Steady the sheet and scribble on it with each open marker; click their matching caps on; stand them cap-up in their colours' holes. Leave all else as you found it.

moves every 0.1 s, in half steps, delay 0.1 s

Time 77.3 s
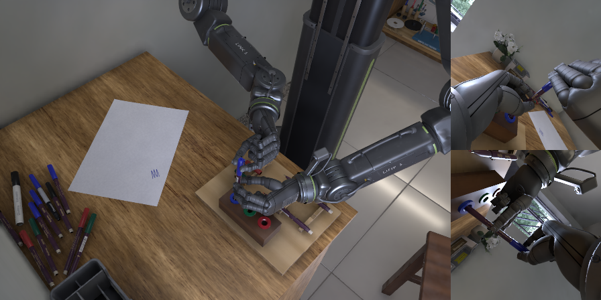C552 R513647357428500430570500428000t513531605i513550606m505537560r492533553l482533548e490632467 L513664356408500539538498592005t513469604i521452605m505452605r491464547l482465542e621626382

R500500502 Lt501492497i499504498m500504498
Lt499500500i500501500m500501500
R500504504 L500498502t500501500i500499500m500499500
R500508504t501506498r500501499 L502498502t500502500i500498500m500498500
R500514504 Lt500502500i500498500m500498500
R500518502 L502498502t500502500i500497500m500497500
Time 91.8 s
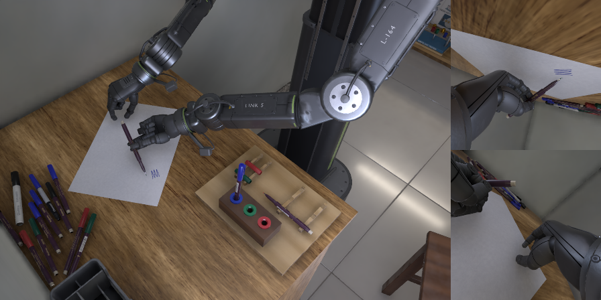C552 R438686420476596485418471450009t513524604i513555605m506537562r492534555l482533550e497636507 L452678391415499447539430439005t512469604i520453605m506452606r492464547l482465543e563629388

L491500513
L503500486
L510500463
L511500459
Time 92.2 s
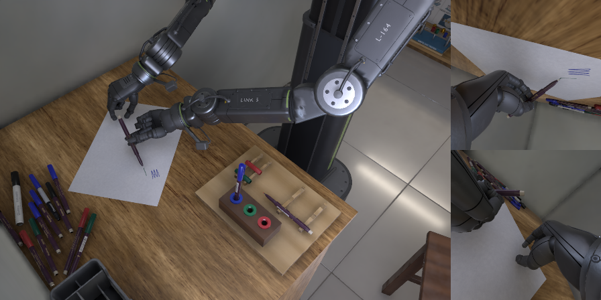C552 R438686421476596485418471450009t513524604i513555605m506537562r492534555l482533550e497636507 L451678393415499447539430440004t512469604i520453604m506452606r492464547l482465543e561629390

L503498482
Rt500496501 L493498510
L484498533
Rt500497501 L482500537
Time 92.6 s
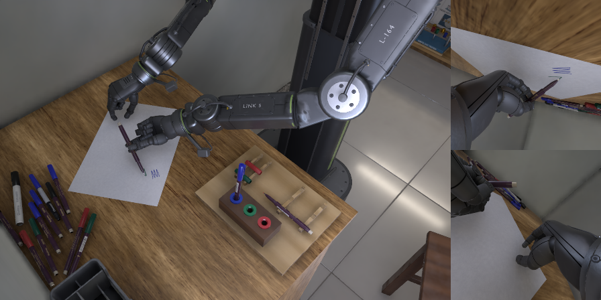C552 R438686420476596485418471450009t512524604i513555605m506537562r492534555l482533550e497636507 L451678390415500447539430439004t512469604i520453604m506452606r492464547l482465543e562629388

L491500515
L501500488
L510500463
L511500459t504482493i498506498m499510495
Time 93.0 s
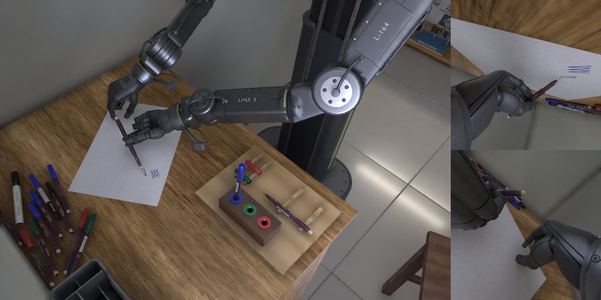C552 R438686421476596485418471450009t513524604i513555605m506537562r492534555l482533550e497636507 L449678393415499447539430440004t512469604i520453604m506452606r492464547l482465543e560629391

L503498482
L493500512
L484500535
L482500539
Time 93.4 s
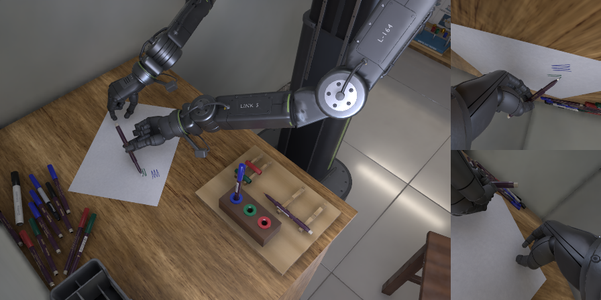C552 R438686420476596485418471450009t512524604i513555605m506537562r492534555l482533550e497636507 L450678389415499447539430439005t513469604i519452605m507452606r492464547l482465543e561628388

L491500515
L501500484
L510500461
L513498457
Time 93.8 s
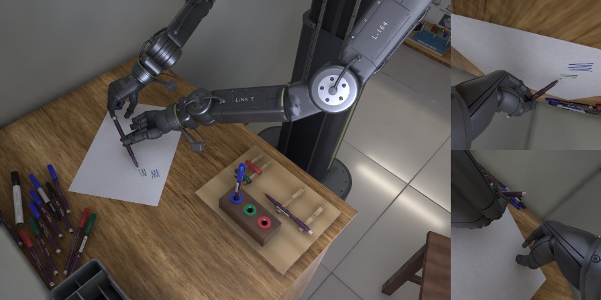C552 R438686421476596485418471450009t513524604i513555605m506537562r492534555l482533550e497636507 L448678392415499447539430440005t512469604i519453605m507452606r492464547l482465543e559628391

L508490471
R500504502 L503480490
R500490502 L498466506
R500474502e489494511 L495460514
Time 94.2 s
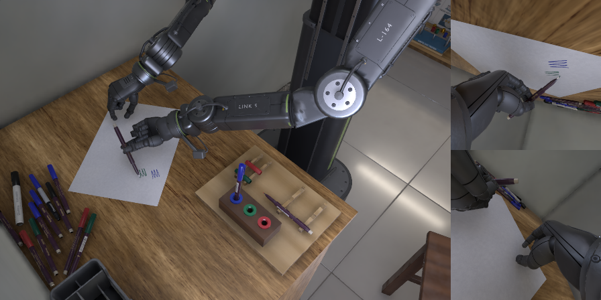C552 R438686420476596485418471450009t513524604i513555605m506537562r492534555l482533550e497636507 L449677387415500447539430439005t513469604i519452605m507452605r492464547l482465543e560627387

R502472502 L497468514
Rt500501500
Rt500502499
hold
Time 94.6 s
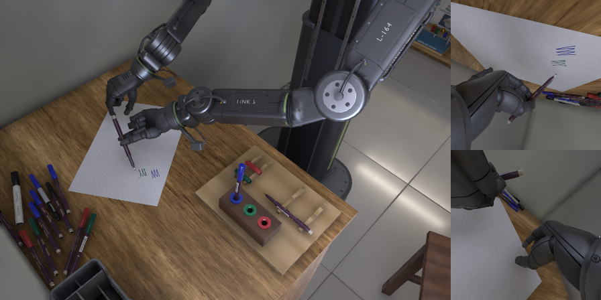C552 R437683421475596485418471450012t512521605i513555605m506537562r492534555l482533550e496635508 L448672389415500447538430439004t515470604i519452605m506453605r492464547l482465543e560625383

hold
Rt500501500
L508488499508496501500
R502498500 L518472497520490505500
L530452494537482508500t500482493m498508496
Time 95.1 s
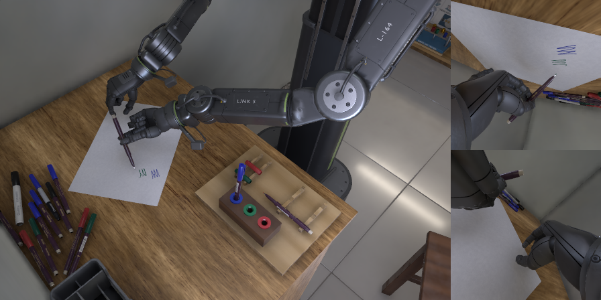C552 R438682421475596485418471450010t513524604i513555605m506537562r492534555l482533550e496635508 L448671389416500446539431439004t515470604i519452605m506453605r492464547l482465543e560625383

L542440491551474511500
L554436491561470514500e565512480
L563436490569468518500
L576444491573468519500m500507497
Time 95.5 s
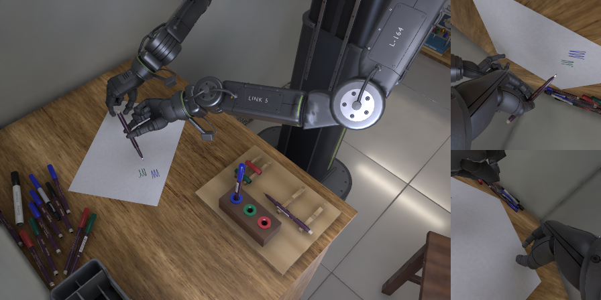C552 R438682421475596485418471450009t513524605i513555605m506537562r492534555l482533550e496635508 L455663388423511437550451429004t514469604i519452605m505453605r492464547l482465543e568627379

L586454493575468519500
L594466494575468519500
L602474494575468521500
L606482495575470521500
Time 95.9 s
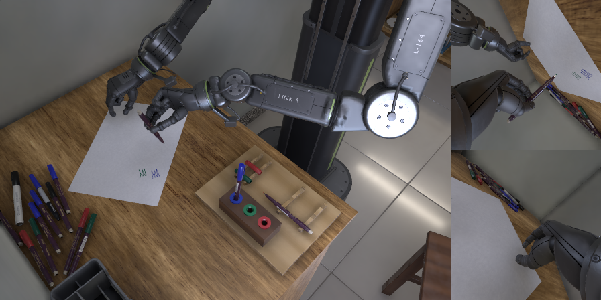C552 R438682421475596485418471450009t513524605i513555605m506537562r492534555l482533550e496635508 L468656386433533434567489427004t514469604i519452605m505453605r492464547l482465543e584631380

L610488495575470521500
L612490495577472521500
L614492495578474523500
L614492493578476523500t500482493
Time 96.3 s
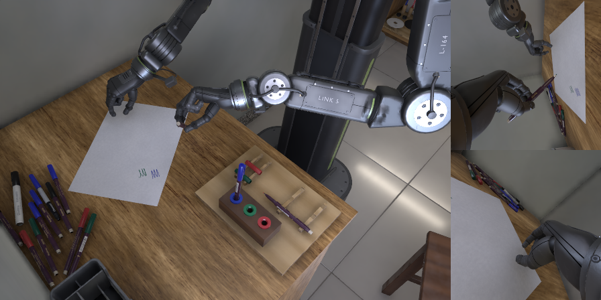C552 R438682421475596485418471450009t513524605i513555605m506537562r492534555l482533550e496635508 L486654386439554442578527443004t514469604i519452605m505453605r492464547l482465543e605634388

L614494493578476523500
R508486496 L610496489578478523500
R521460489500498498500 L603498487578478525500
R545442475502494498500 L595500480578480525500
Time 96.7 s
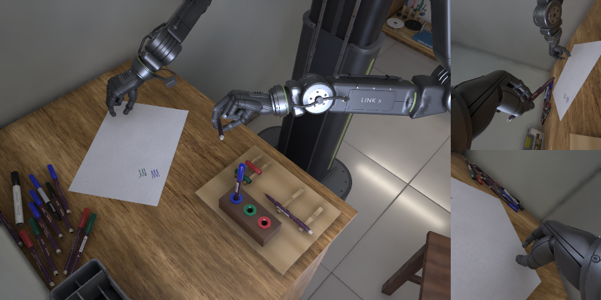C552 R438682420475596485418471450009t513524605i513555605m506537562r492534555l482533550e496635508 L505653385437568463578557474004t513469604i519452605m505453605r492464547l482465543e625630398

R574438459502492496500 L588502472578482525500
R601450444504488496500 L580504465578484525500
R622468430504488494500e539520457 L571508457580484525500
R631480424504488494500e547522447 L561510452580486527500
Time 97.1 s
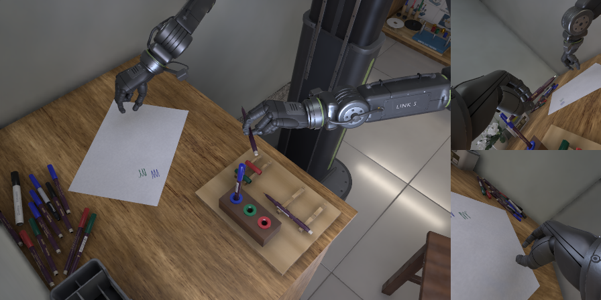C552 R448673414478596485420473447009t513524605i513555605m506537562r492534555l482533550e498636506 L520653382430570488569571512004t513469604i519452605m505453605r492464547l482465543e638623401

R637488421504488494500e554520440 L555512446580488527500
R637492421504488494500e560516434 L548514443578490527500
R637494421504486494500e562512432 L546514443578490527500
R637494423504486496500e564508430 L544514443578492527500t499483493m499508496
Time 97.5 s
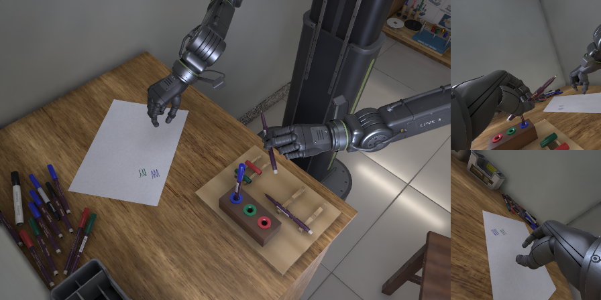C552 R471670401482597486423477440009t513524605i513555605m506537562r492534555l482533550e507639497 L529654374420558514556566549004t513469604i519452605m505453605r492464547l482465543e643616394

R635494423504488496500e564504430 L542514443578494529500
R632498428504488496500e556498430 L541514447574494527500
R622504430504490494500e526496432 L539514451568496526500
R608514439502490494500e494494436 L533512458562498522500
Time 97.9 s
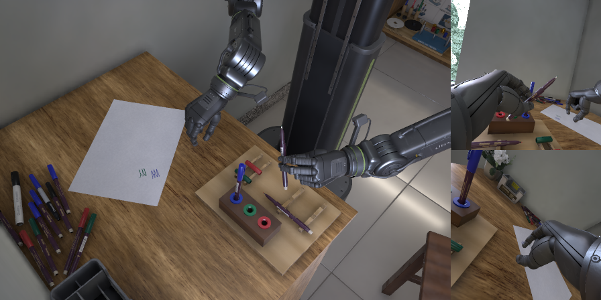C552 R494670388485598488427481434009t513524605i513555605m506537562r492534555l482533550e517640484 L536656365411533532544545578004t512469604i519452605m505452605r492464547l482465543e643612385

R591522450502492496500e476492439 L528512464553500521500
R574528461502492496500e473490446 L524508470547500519500
R556532470e475490453 L520508475539500516500
R539526480e482492465 L515504483529500510500
